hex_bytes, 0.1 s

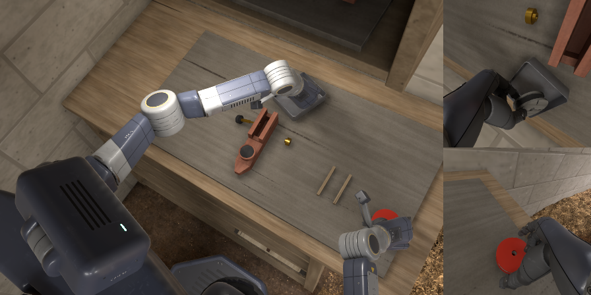R 270 1123 300, -2 92 39, 100 0 6, 60, tips 15 -5 124, 15 98 126, 6 44 74, -10 40 66, -21 39 60. L 74 1073 703, 1 61 79, -58 -64 50, 6, tips 16 -32 124, 16 -61 126, 7 -45 62, -10 -43 56, -22 -42 51. Base. Camera 1165, -13 89 43, 99 14 0

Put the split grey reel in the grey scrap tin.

7EF7FF83A8008008006FF80080D8008008008008008008008008008008008008008217DF825800800800FFF800800800800800800800800800800800800800800800800800800
